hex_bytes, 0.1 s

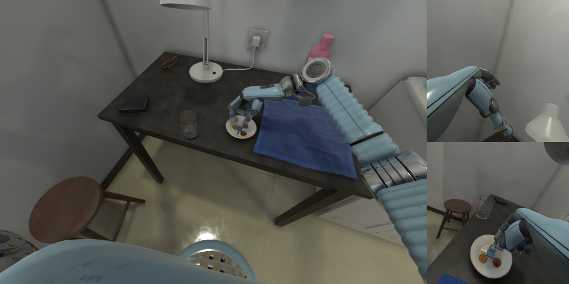R 97 417 392, -13 95 -27, -92 -1 40, 0, tips 16 73 127, 16 105 128, 7 70 79, -9 64 72, -20 61 62. L -224 23 411, 51 48 72, 61 38 -69, 108, tips 16 -23 126, 25 -155 127, 7 -155 127, -11 -156 122, -28 -156 103. Camera 478, 0 82 58, 100 0 0

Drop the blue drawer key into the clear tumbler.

7DD7F985C7DC8227F6FFF800800800800800800800800800800800800800800800800800800800800800000800800800800800800800800800800800800800800800
